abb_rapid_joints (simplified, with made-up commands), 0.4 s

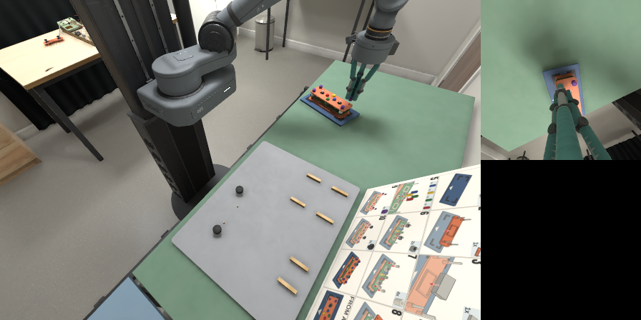R joints -73 41 48 69 -21 74 -1, 497 392 91, 0 0 -100, 21 -98 0, 11. Torso joints 720. Base. Camera 605 -362 572, -41 47 -78, 79 61 -5
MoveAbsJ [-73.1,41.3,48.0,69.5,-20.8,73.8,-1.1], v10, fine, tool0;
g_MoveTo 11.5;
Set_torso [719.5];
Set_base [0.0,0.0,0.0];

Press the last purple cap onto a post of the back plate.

MoveAbsJ [-73.6,41.8,48.7,69.7,-20.2,72.0,-0.5], v20, fine, tool0;
g_MoveTo 6.9;
Set_base [0.0,0.2,0.0];
